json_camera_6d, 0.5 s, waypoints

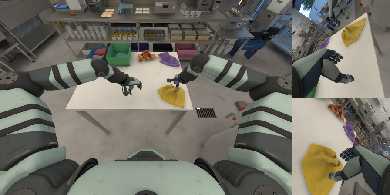R 194 -76 644, -2 62 78, 12 -78 62, 60, tips 13 3 104, 18 75 105, 3 76 105, -10 76 102. L -67 -43 614, -2 57 82, -76 52 -38, 59, tips 12 -3 105, 17 -75 105, 3 -75 105, -11 -76 102. Base. Head 0 56. Camera 1413, 0 -56 -83
{"right": {"position": [0.194, -0.076, 0.644], "rotation": [-0.993, -0.102, 0.060, 0.117, -0.778, 0.617], "gripper": 0.060, "thumb": [0.013, 0.003, 0.104], "index": [0.018, 0.075, 0.105], "middle": [0.003, 0.076, 0.105], "ring": [-0.010, 0.076, 0.102]}, "left": {"position": [-0.067, -0.043, 0.614], "rotation": [0.647, 0.632, -0.427, -0.763, 0.523, -0.380], "gripper": 0.059, "thumb": [0.012, -0.003, 0.105], "index": [0.017, -0.075, 0.105], "middle": [0.003, -0.075, 0.105], "ring": [-0.011, -0.076, 0.102]}, "base": [0.000, 0.000, 0.000], "head": [0.000, 0.978]}

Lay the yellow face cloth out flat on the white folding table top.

{"right": {"position": [0.236, 0.012, 0.645], "rotation": [-0.999, 0.028, -0.028, -0.039, -0.720, 0.692], "gripper": 0.060, "thumb": [0.013, 0.003, 0.104], "index": [0.018, 0.075, 0.105], "middle": [0.003, 0.076, 0.105], "ring": [-0.010, 0.077, 0.102]}, "left": {"position": [0.062, -0.046, 0.684], "rotation": [0.548, 0.695, -0.465, -0.825, 0.356, -0.440], "gripper": 0.060, "thumb": [0.012, -0.003, 0.105], "index": [0.017, -0.076, 0.105], "middle": [0.003, -0.075, 0.105], "ring": [-0.011, -0.076, 0.102]}, "base": [0.000, 0.000, 0.000], "head": [0.000, 0.978]}
